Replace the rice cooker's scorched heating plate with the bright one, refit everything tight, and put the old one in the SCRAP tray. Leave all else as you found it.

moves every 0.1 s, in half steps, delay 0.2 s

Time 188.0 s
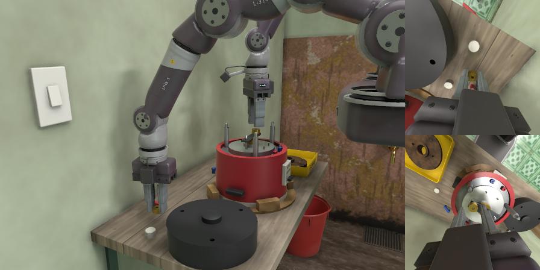C514 R535548471500600500525500403036e577435467 L470589424500600500403500526021e511477408

R536476564500408500500 L592414550
R539480567500406500500 L597422550
R539484567500404500500 L599426552
R541488567500406500500 L602430553
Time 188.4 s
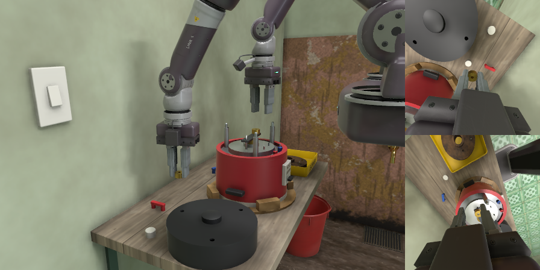C514 R542541481500600500576500435036e585430472 L485570432499600500403499526021e523457412

R542492568502406499500 L604436554
R542496568502406499500 L604440554
R538498565502406499500 L599448552
R535500562500406500500 L589458546
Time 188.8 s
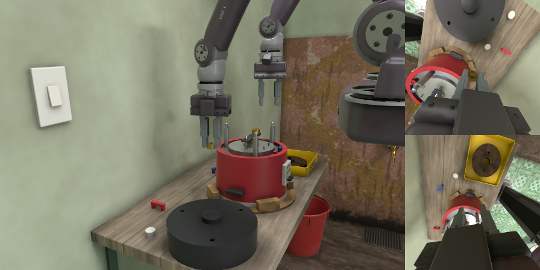C514 R551539497499600500600501507036e592427480 L509554444499600500403499526021e543440415

R531504555500410500500 L571472536
R528506546502418499500 L550484524
R518506530502436499500 L525494513
R509506516502454499500 L509498503
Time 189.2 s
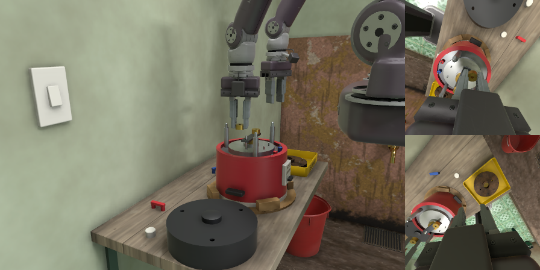C514 R558539510499600499574501567036e594428486 L525547453499600500403499526021e552436417

R504502505502476499500
hold
hold
hold
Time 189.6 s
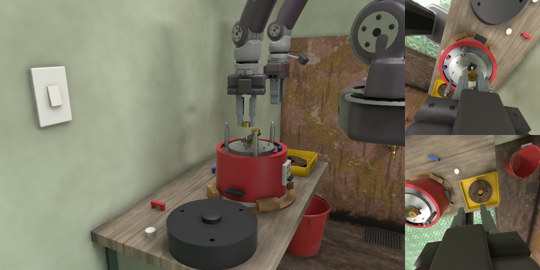C514 R560540514500600500553500585036e594428487 L527546454500600500403500526021e553436417

R501500497
hold
hold
L501498496
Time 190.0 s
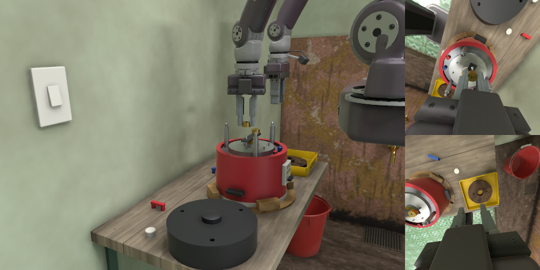C514 R560541513500600500553500585036e594429487 L527546454500600500403500526021e553436417

hold
hold
hold
L502514499
L503526501
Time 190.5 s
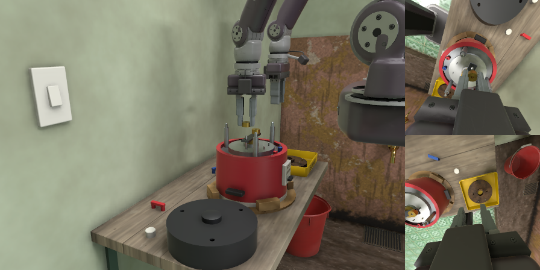C514 R560541513500600500553500585036e594429487 L527546454500600500403500526021e553436417

L503528501
L502520499
L501516497
L501510497
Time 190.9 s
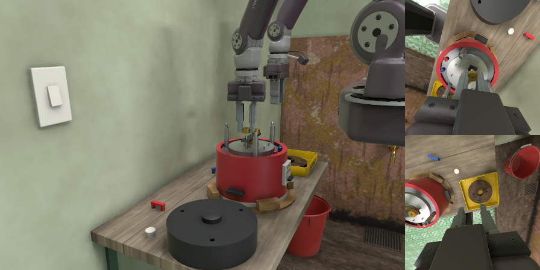C514 R560541513500600500553500585036e594429487 L527551454500600500403500526021e552438419

L501506497
hold
hold
hold
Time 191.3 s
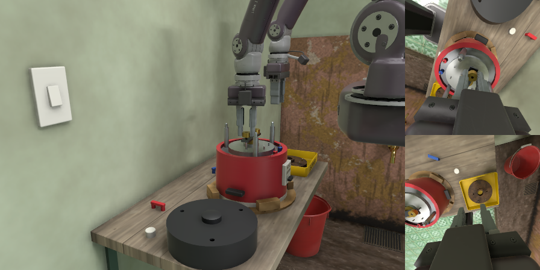C514 R560541513500600500553500585036e594429487 L527554454500600500403500526021e551440420

L501502497
L501506497500506500500
L501506497500544500500
L502502499500584500500
L500502500500606500500
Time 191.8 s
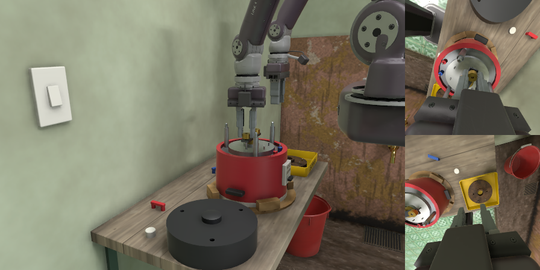C514 R560541513500600500553500585036e594429487 L527554454500600500407500538021e550440420

L500502500501610502500
L500502500501610502500
L500502500501612502500
L500502500501612502500
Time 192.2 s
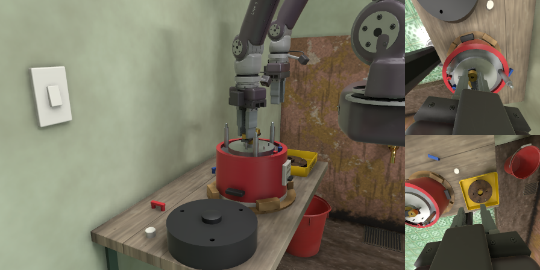C514 R560541513500600500553500585036e594429487 L527554454500600500460500592021e550440421

L500502500501610502500
L500502500501610502500
L500502500501612502500
L500502500501612502500
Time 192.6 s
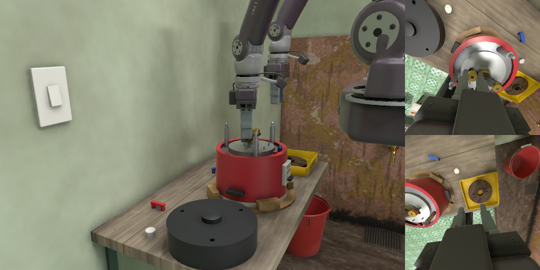C514 R560541513500600500553500585036e594429487 L527554454500600500529500596021e550440421

L501502502501612502500
L501502502501610502500
L501502502501610502500
L501502502501610502500
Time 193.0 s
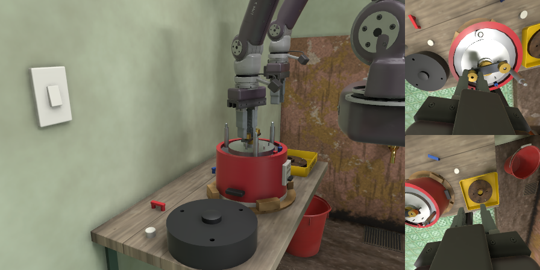C514 R560541513500600500553500585036e594429487 L527554453501600500593499537021e550440421

L501502502501612502500
L501502502501612502500
R502498499 L501502502501612502500
L503502501501610502500
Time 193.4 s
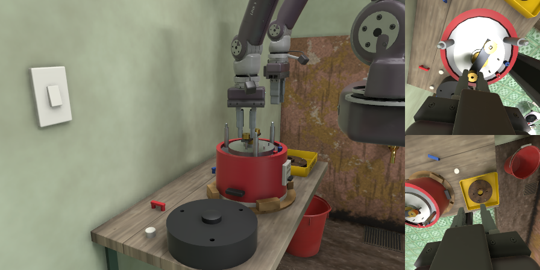C514 R560541513500600500553500585036e594429487 L527554453501600500591499459021e550440421

L503502501501610502500
L503502501501610502500
L503502501501612502500
L503502501503612501500
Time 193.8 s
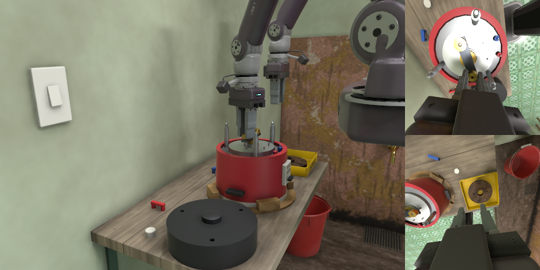C514 R560540513500600500553500585036e594429487 L527554454501600499534499406021e550440421

L503502501503612501500
L503502501501610502500
L502502499500604500500
L502502499500568500500
